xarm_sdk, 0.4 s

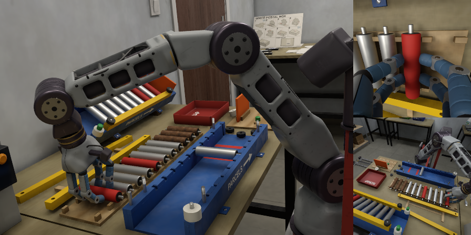R 755 336 38, -1 -28 -96, 0 96 -28, 20, tips 19 -18 145, 18 18 145, -18 18 146, -18 -18 146. Camera 205 887 434, 48 -83 -30, -88 -47 -10
arm.set_servo_cartesian([755.5, 336.4, 38.0, -163.7, -0.5, -180.0])
arm.set_gripper_position(133)
arm.move_thumb(18.7, -18.1, 145.3)
arm.move_index(18.4, 17.7, 145.3)
arm.move_middle(-18.4, 17.9, 145.9)
arm.move_ring(-18.4, -18.4, 145.9)

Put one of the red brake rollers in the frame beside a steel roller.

arm.set_servo_cartesian([720.2, 281.1, 90.1, -169.8, -0.7, -179.9])
arm.set_gripper_position(33)
arm.move_thumb(18.6, 6.1, 133.6)
arm.move_index(18.4, -16.8, 126.8)
arm.move_middle(-18.4, -17.6, 126.4)
arm.move_ring(-18.4, 18.6, 125.4)
